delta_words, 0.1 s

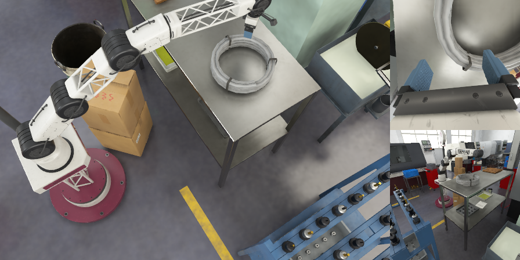R 263 1260 1067, 0 100 0, -35 0 -94, 94. Camera 2419, -1 92 39, 100 1 0

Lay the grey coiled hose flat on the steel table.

R left 21 up 23 near 10 tipaway 0
